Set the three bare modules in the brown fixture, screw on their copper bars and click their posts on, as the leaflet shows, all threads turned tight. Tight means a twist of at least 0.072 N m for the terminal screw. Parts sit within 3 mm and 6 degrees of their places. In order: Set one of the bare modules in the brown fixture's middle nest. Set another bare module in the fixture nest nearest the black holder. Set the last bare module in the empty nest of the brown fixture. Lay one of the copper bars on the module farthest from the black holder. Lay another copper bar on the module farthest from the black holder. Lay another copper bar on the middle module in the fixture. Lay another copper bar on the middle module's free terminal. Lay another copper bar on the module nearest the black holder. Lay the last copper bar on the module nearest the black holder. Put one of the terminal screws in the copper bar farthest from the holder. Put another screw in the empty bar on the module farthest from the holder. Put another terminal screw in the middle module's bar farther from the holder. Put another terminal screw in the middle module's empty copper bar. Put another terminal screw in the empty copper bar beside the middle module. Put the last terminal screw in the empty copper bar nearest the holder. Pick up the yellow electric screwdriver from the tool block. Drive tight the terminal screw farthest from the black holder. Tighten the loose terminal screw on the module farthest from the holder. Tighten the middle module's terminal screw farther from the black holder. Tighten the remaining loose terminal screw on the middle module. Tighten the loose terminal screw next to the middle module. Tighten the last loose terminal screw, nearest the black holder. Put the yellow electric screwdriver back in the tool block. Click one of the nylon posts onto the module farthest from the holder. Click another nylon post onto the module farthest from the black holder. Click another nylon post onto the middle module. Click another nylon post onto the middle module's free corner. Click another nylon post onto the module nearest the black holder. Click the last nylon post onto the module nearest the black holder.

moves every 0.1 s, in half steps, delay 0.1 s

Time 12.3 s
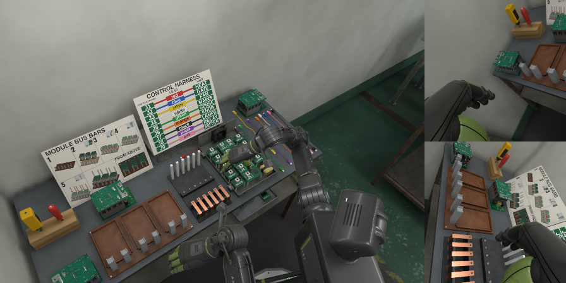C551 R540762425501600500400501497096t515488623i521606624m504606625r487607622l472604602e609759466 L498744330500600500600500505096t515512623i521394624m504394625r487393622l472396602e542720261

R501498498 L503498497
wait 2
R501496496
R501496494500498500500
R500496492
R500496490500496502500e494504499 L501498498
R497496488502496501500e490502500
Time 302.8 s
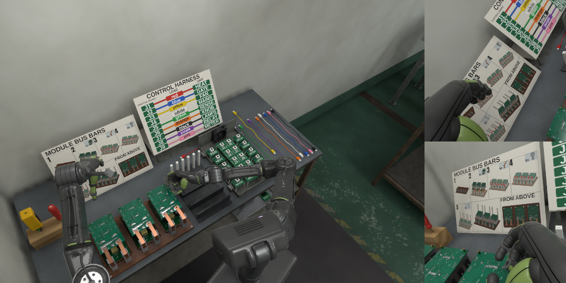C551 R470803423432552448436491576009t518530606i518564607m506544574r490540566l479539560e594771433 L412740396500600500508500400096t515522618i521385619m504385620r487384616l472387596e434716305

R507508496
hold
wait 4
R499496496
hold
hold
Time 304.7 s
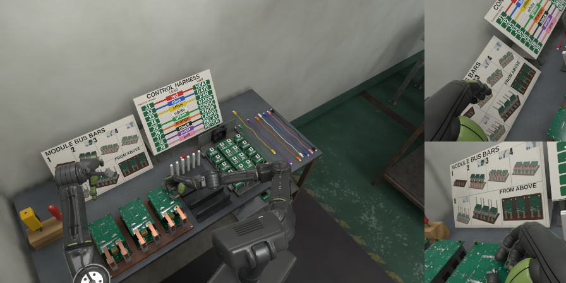C551 R466810422432552448435491576009t518530606i518564607m506544574r490540566l479539560e590777432 L412740396500600500508500400096t515522618i521385619m504385620r487384616l472387596e434717305

Re498502500
hold
Rt498500500
Rt498505500i500495500
Rt499505500
hold
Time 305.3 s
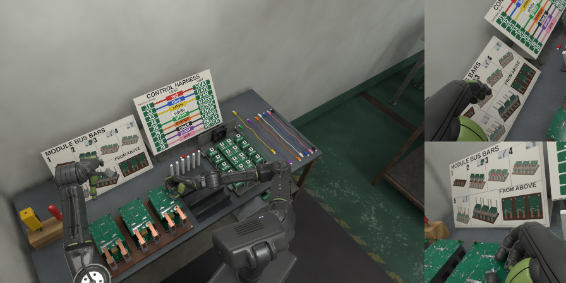C551 R466811422432552448435491576008t519530606i518563608m506544574r490540566l479539560e590776433 L412740396500600500508500400096t515522618i521385619m504385620r487384616l472387596e434717305

Ri501495500
Ri500495500
Rt498503499
Rt498503500i500495500
R501502498t499504500i501495500
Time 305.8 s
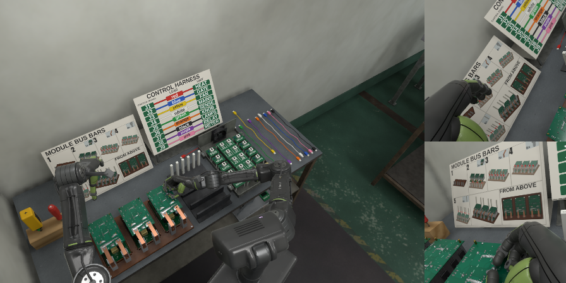C551 R466811422432552448435491576000t519535606i519555608m506543574r490540566l479539560e590777433 L412740396500600500508500400096t515522618i521385619m504385620r487384616l472387596e434717305

Ri500498500
Rt499501498i501498498
Rt499503497i501496496m500500497r500500497l500500497
Rl501500497
Rt499504498i501495498m500500497r500500497
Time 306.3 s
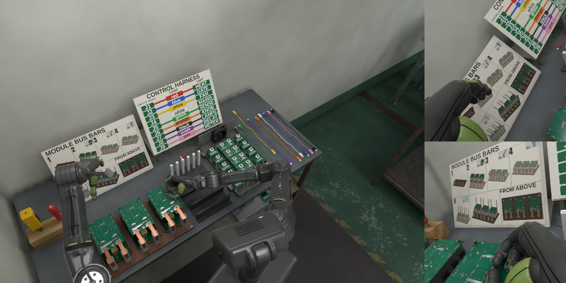C551 R466811422432552448435491576000t519535606i519554608m506544573r490540566l479539559e590777433 L412740396500600500508500400096t515522618i521385619m504385620r487384616l472387596e434717305

Rm500500497r500500497l501501497
hold
Rm500500497r500500497
Rm500500497r500500497l500500498
hold
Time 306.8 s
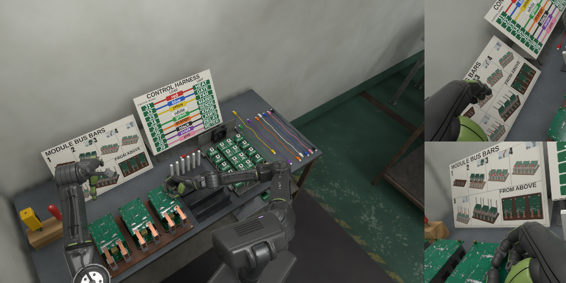C551 R466811422432552448435491576000t519535606i520554609m506544569r490540561l479540555e590777433 L412740396500600500508500400096t515522618i521385619m504385620r487384616l472387596e434717305

R501498498m500500497r500501498l500501498
R501494498
R501490496
R501486496t500503499i500497498r499501500
R501486498m500500501l500500501
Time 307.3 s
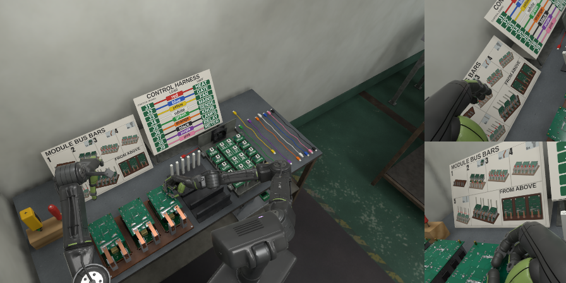C551 R466810422432552448435491576000t518536606i520553609m506544565r490541558l479541552e590776433 L412740397500600500508500400096t515522618i521385619m504385620r487384616l472387596e434717305

R501490498m500500502r500500501
Rr500500502l500499502
R499496496m500500502
hold
hold
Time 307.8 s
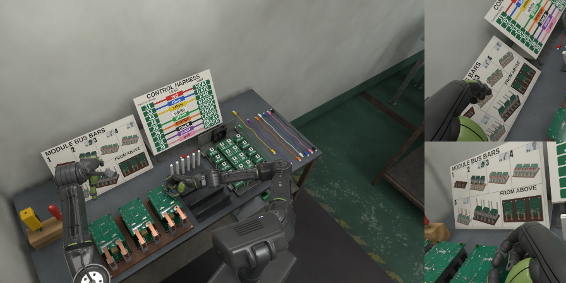C551 R466808422432552448435491576000t518536606i519553608m506544567r490541560l478540554e590775433 L412740396500600500508500400096t515522618i521385619m504385620r487384616l472387596e434717305

hold
R504498499
R507502502
R507504502
R507506502
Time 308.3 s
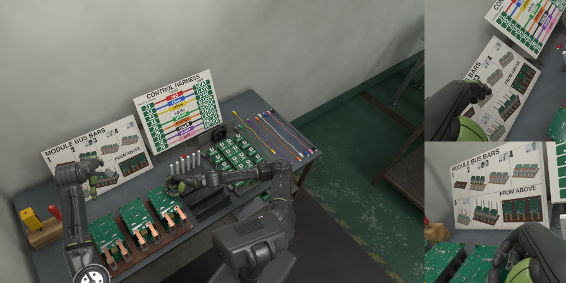C551 R467808423432552448435491576000t518536606i519553608m506544568r490541560l478540554e591775433 L412740396500600500508500400096t515522618i521385619m504385620r487384616l472387596e434717305

R504506501
R502504501
R502504500
R502504500
hold
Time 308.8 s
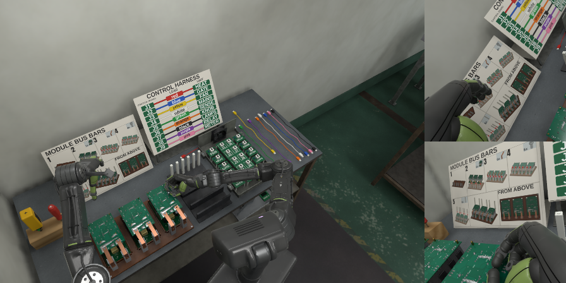C551 R468810424432552448435491576000t519535606i519553608m506544568r490541560l478540554e592775433 L412740396500600500508500400096t515522618i521385619m504385620r487384616l472387596e434717305

hold
hold
Rt500501499i500499499
Rt499500500i500499500
Rt500498500i500502500
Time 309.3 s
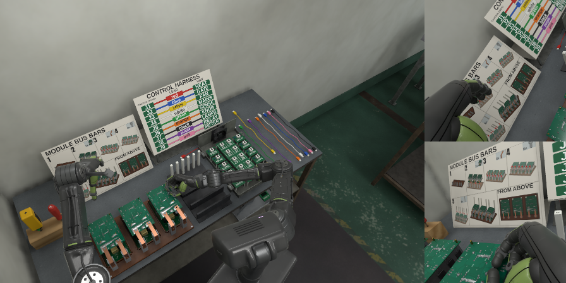C551 R468811424432552448435491576000t519535606i519553608m506544568r490541560l478540554e592775433 L412740396500600500508500400096t515522618i521385619m504385620r487384616l472387596e434717305

Rt500495501i500505500
Rt499491500i499512500m500500502r500500501l500500501
Rt498491501i499509500m500500504r500499503l501499502
Rt497492500i499506500m500500505r500499504l501499504
Rm500500504r500499503
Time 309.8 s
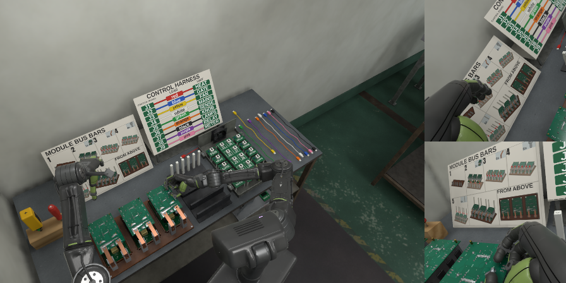C551 R468811424432552448435491576010t520528606i519563608m506544569r490541561l478540555e592775433 L412740397500600500508500400096t515522618i521385619m504385620r487384616l472387596e434717305

Rt496497500m500500503r500500502
Rr500500502l500500502
Rl500500501
Rt496499500
hold
Rt496500500
hold
Rt498501501i500499500
R501498498t499503501
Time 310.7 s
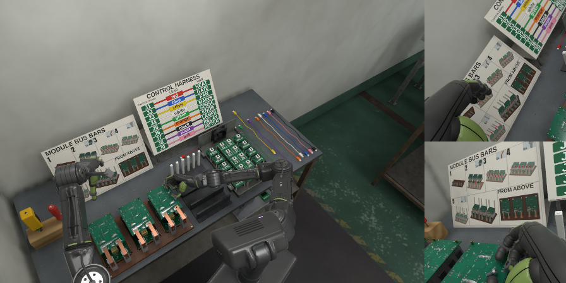C551 R468810424432552448435492576013t518526606i518564608m506544574r490540566l479539559e591775433 L412740396500600500508500400096t515522618i521385619m504385620r487384616l472387596e434717305

R501494498502498500500t500504500
R499492496501492498500t500501499i500498499
R498494499503488495500t500506497i501494497m500500498r500500498l500500499
R498494500505486495500t501509496i502490495m500500497r500500497l501500497
R500496498502484493500t501511496i502490495m500500497
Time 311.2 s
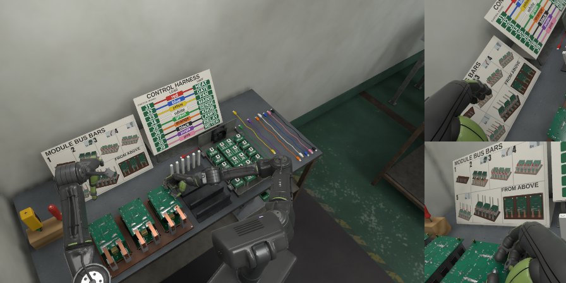C551 R468810424437555445431492572006t518531605i519560606m506544573r490540565l479539559e590770435 L412740397500600500508500400096t515522618i521385619m504385620r487384616l472387596e434717305

R497496495502484493500t500498502i499505502m500500502r500500502l500500501
R497496497503486495500r500500502l500500502
R500498498505488495500m500500502
R500498502504490493500m500500501r500500501l500500501
R500500498502490493500e459446500
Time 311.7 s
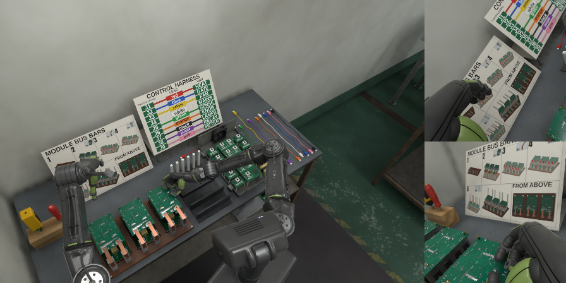C551 R468809424449560439421495561007t518531606i518563607m506543573r490540565l479539559e577744439 L412740396500600500508500400096t515522618i521385619m504385620r487384616l472387596e434717305

Rm500501502
R501502496500496498500
R501502496500498498500
hold
hold
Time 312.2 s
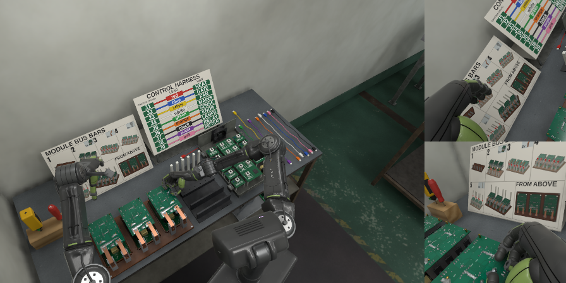C551 R468809424451561438419495559007t518531606i518563607m506543574r490540566l478539560e575741439 L412740396500600500508500400096t515522618i521385619m504385620r487384616l472387596e434717305

R499502496500504500500
R499504494500508500500
R500504492498510499500
R502506491498514499500
R504506493500516498500
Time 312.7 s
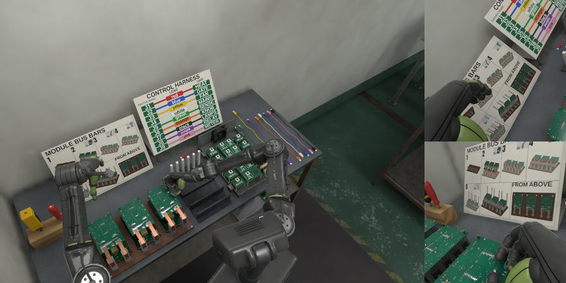C551 R468810423447561441424495564008t518531606i518563607m506544575r490540566l478539560e582753439 L412740396500600500508500400096t515522618i521385619m504385620r487384616l472387596e434717305

R508506498500522498500m499501501
R508502498500528500500
R506500499500530500500m500500499
R505498497500530500500
R503500495500524502500
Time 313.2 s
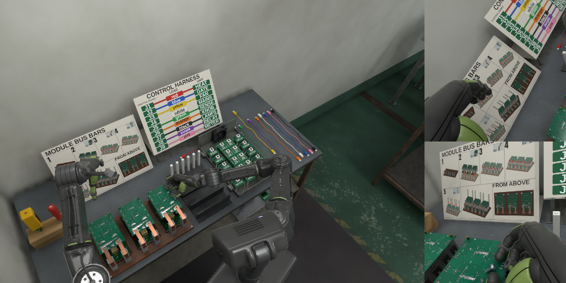C551 R469811424436562454439496579008t518531606i518563607m506544575r490540566l478539560e589769435 L412740396500600500508500400096t515522618i521385619m504385620r487384616l472387596e434717305

R501502496500516502500
R500504498500508500500
R499506496t499500500
hold
R499504496
hold
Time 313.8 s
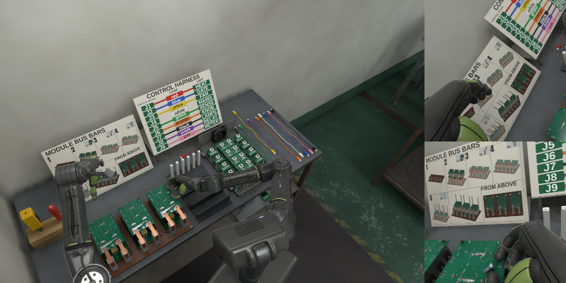C551 R469811424431561461448496585008t519531606i518563607m506544574r490540566l478539560e590774433 L412740396500600500508500400096t515522618i521385619m504385620r487384616l472387596e434717305

Rt497500500
Rt497499501
hold
R500500498t496499501
R497500497
R495498495
R494500493
R496500491
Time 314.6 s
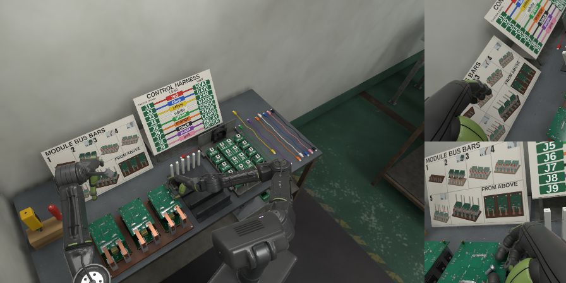C551 R468811424431561461448496585008t517531606i518563607m506544574r490540566l478539560e590774433 L412740396500600500508500400096t515522618i521385619m504385620r487384616l472387596e434717305

R500502490
R504502491
R506502490t499499501
R508502492
R509502494t499498501e502494501
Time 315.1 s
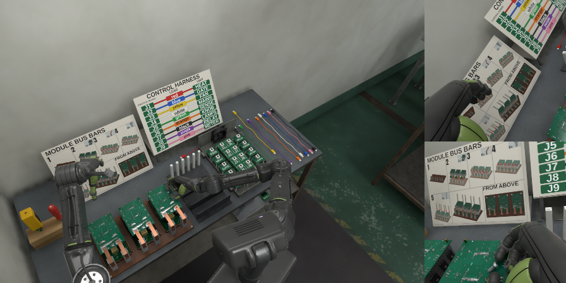C551 R469811422431561461448496585007t517532606i518563607m506544574r490540566l478539560e590775433 L412740396500600500508500400096t515522618i521385619m504385620r487384616l472387596e434717305

R507502494t499498501
R507500494t499498501
R509502494
R507502494
R507500494t499498501
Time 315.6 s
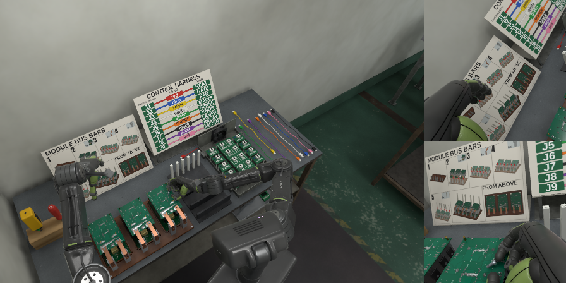C551 R471811422431561461448496585007t517531607i518563607m506544574r490540566l478539560e591773433 L412740396500600500508500400096t515522618i521385619m504385620r487384616l472387596e434717305

hold
R505500497
Rt499498500
hold
hold
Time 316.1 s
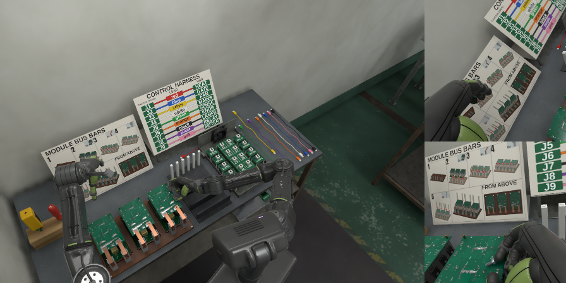C551 R472811421431561461448496585008t518531606i518563607m506544574r490540566l478539560e592773433 L412740396500600500508500400096t515522618i521385619m504385620r487384616l472387596e434717305

hold
R498500499
R496498501
R495498505
R495498505500496500500
R495498503500490500500
R497498503500486502500t499501500
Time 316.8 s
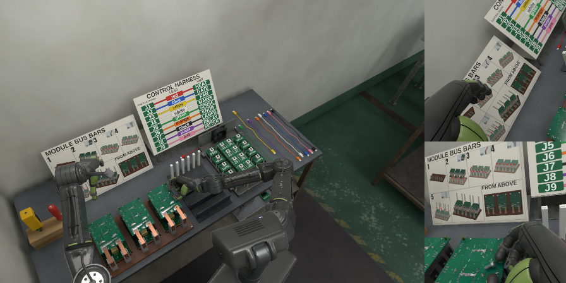C551 R471811423433561459446497584010t518529607i518563607m506544574r490540566l478539560e591772434 L412740396500600500508500400096t515522618i521385619m504385620r487384616l472387596e435717305

R496498501500484502500
R496498501499482502500
R496498501499482502500t499502499
R496498501499482502500
R495498497498482500500
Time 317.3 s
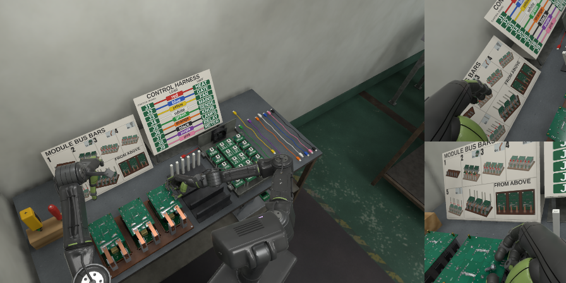C551 R470811423439560448433496574009t518530606i518563607m506544574r490540566l478539560e590766436 L412740396500600500508500400096t515522618i521385619m504385620r487384616l472387596e434717305

R494496499500482502500
R493498496499484502500t499501500
R496498499499488502500
R500500502
R502502501502498500500
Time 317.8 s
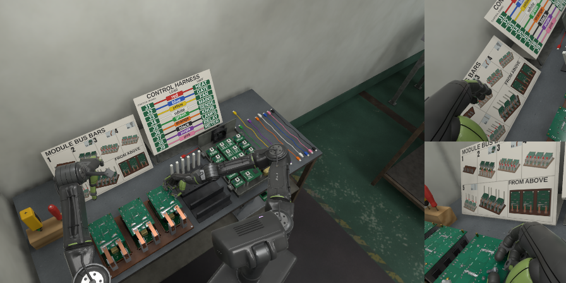C551 R469811423445558440424496565007t517531606i518563607m506544574r490540566l478539560e583754438 L412740397500600500508500400096t515522618i521385619m504385620r487384616l472387596e434717305

Rt501500500
R501502496
Rt500499501m500499500
hold
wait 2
R501504494t500498500
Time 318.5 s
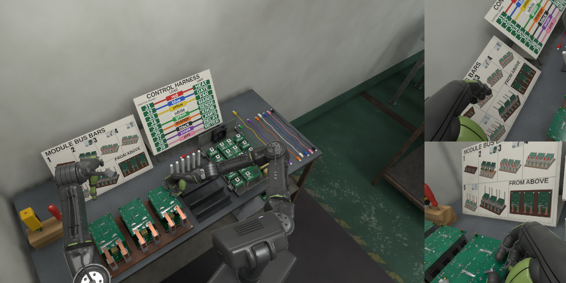C551 R469811424446559440424495564007t518532606i518563607m506543574r490540566l478539560e582751439 L412740396500600500508500400096t515522618i521385619m504385620r487384616l472387596e434717305

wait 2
Rt499499501
hold
Rt499504501i500495501
R501502494t499504500i500495500
Rt499504500i500495500
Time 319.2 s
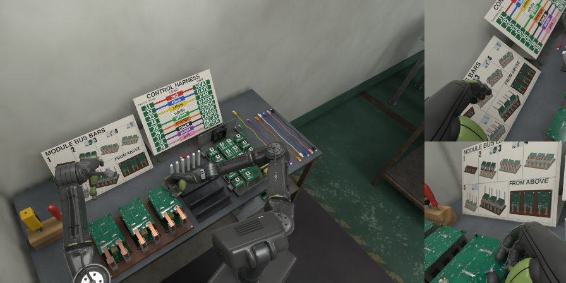C551 R469811424446559440424495564006t518532607i518561608m506543574r490540566l478539560e582752439 L412740396500600500508500400096t515522618i521385619m504385620r487384616l472387596e434717305

Rt499503500i500494500
Ri501495500
Rt500502500i501495500m500501500
Rt499498499i500499499
Rt500501498i501497498m500500499r500500499l501500499
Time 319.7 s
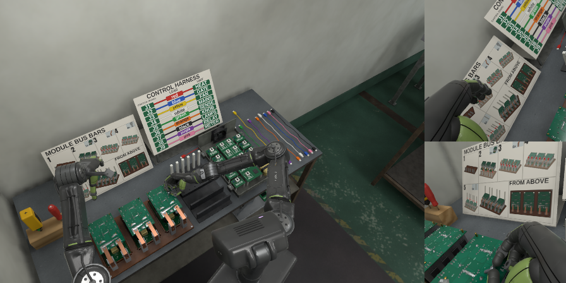C551 R469811424446559440424495564000t518535607i519555609m506543574r490540566l478539560e582752439 L412740396500600500508500400096t515522618i521385619m504385620r487384616l472387596e434717305

Rt500502498i501496497m500500497r500500497l501500497
Rt500504498
Ri500496498m500500497r500500497
Rm500500497r500500497l501500497
Rm500500497
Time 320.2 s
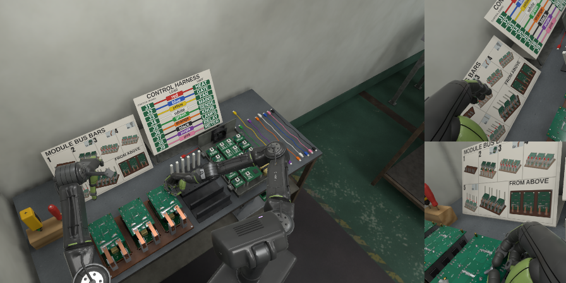C551 R469811424446559440424495564000t518535606i519554608m506544571r490540563l479539557e582752439 L412740397500600500508500400096t515522618i521385619m504385620r487384616l472387596e434717305

Rm500500497r500500497
Rm500500497r500501497l500501498
hold
R501498494m500500497
R501494494
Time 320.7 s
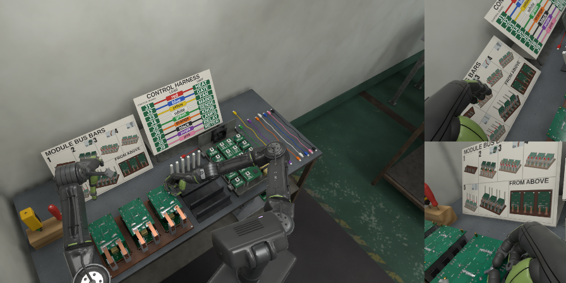C551 R469811424446559440424495564000t518535606i519554608m506544567r490541559l479540553e582752439 L412740396500600500508500400096t515522618i521385619m504385620r487384616l472387596e434717305

R501488494t500503499r499501499l500501499
R501484496t500502500i500497499r499501500l500501500
R499486496m500500501l500500501
R499490496m500500502r500500502
R499492496
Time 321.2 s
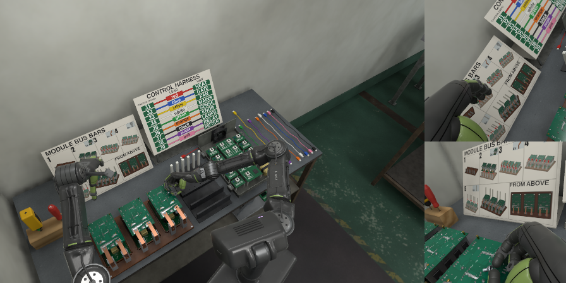C551 R469809424446559440424496564000t517535606i519553608m506544565r490542558l479541553e582750439 L412740396500600500508500400096t515522618i521385619m504385620r487384616l472387596e434717305

Rt501503499m500500502l500500501
R501498496
hold
hold
hold
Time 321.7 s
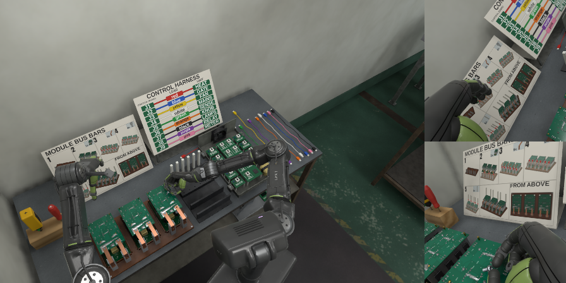C551 R469808423446559440424496564000t518535607i519553608m506544568r490541560l478540554e582749439 L412740396500600500508500400096t515522618i521385619m504385620r487384616l472387596e434717305

R499496496504498499500
R499496496509498496500
R499494496515496492500
R501494496520494491500e490484500
R499490496522494491500
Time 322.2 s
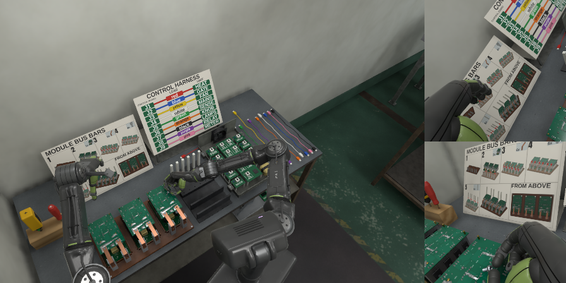C551 R469808424449564442422494563000t518535607i519553608m506544568r490541560l478540554e582748439 L412740397500600500508500400096t515522618i521385619m504385620r487384616l472387596e434717305

R499492496524494490500
R499490496524494490500e490478500
R499492496524494490500e484474500
R499492496524494490500e484478500
R499494494524494490500e484486500
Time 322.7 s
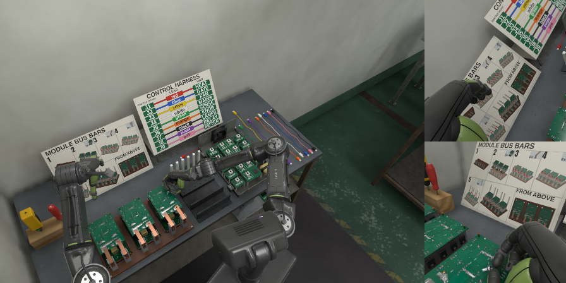C551 R469807424458579455418488556000t518535607i519553608m506544568r490541560l478540554e580743439 L412740397500600500508500400096t515522618i521385619m504385620r487384616l472387596e434717305

R499492494524492490500
R499492494522492491500
R499492494522494491500
R499494494524494490500
R498494490524494490500
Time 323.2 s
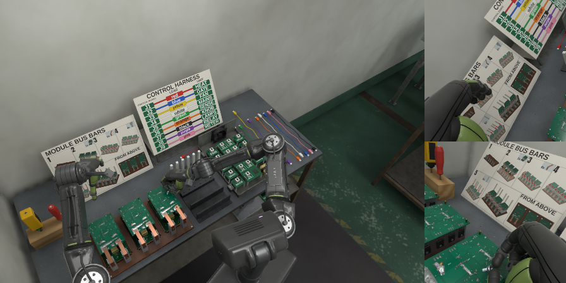C551 R469806424469591474413484547000t518535607i519553608m506544568r490541560l478540554e575738438 L412740396500600500508500400096t515522618i521385619m504385620r487384616l472387596e434717305

R499494488524494490500
R499494486524494490500
R497496486524494490500
R496498484524494490500
R498498484522494489500
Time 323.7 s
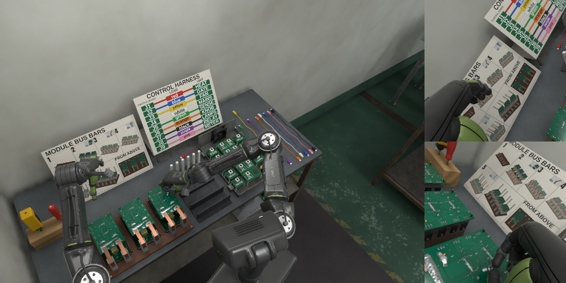C551 R469806422479598494409483538000t518535607i519553608m506544568r490541560l478540554e569734438 L412740396500600500508500400096t515522618i521385619m504385620r487384616l472387596e434717305

R499496486522494489500
R499496486524494490500
R498498484524492490500e470500497
R499498486524492490500
R499500486522494491500
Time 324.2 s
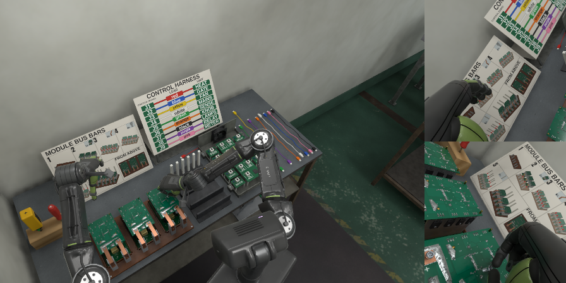C551 R468805420488598514405485528000t518535607i519553608m506544568r490541560l478540554e561732437 L412740396500600500508500400096t515522618i521385619m504385620r487384616l472387596e434717305

R497496486522494491500
R499498488517496492500
R500498492511498495500
hold
hold
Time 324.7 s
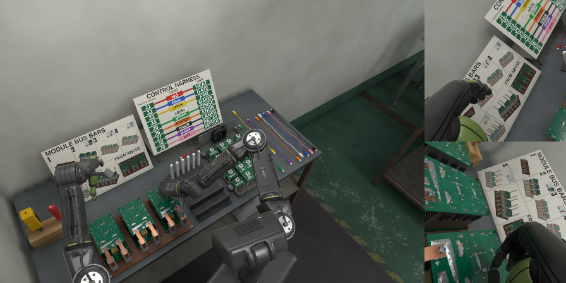C551 R468805418494596529403487522000t518535607i519553608m506544568r490541560l478540554e556730435 L412740396500600500508500400096t515522618i521385619m504385620r487384616l472387596e434717305

hold
hold
R508496490
R516496482
R523494476500500498500
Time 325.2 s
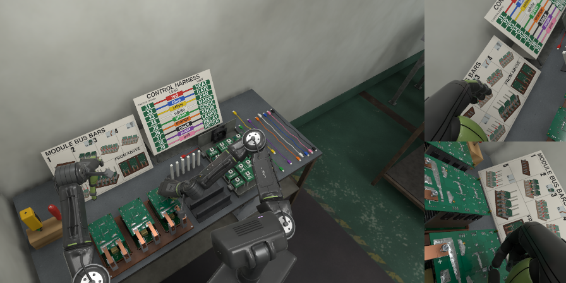C551 R470805416494595529403487522000t518535607i519553608m506544568r490541560l478540554e556730435 L412740396500600500508500400096t515522618i521385619m504385620r487384616l472387596e434717305

R526492473497500497500
R528492471e508488500
R528494471498500499500
R528494471498500499500
R526494471497500497500
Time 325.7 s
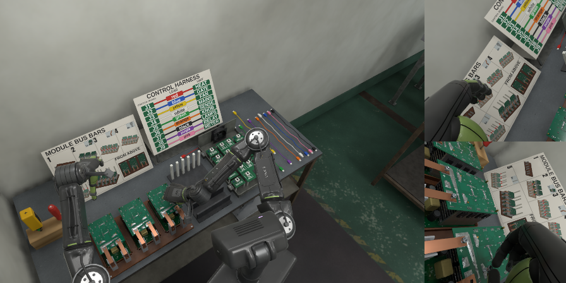C551 R476804410495596527403489522000t518535607i519553608m506544568r490541560l478540554e558728435 L412740396500600500508500400096t515522618i521385619m504385620r487384616l472387596e434717305

R523494474
R520494479498500499500
R512496489
hold
hold
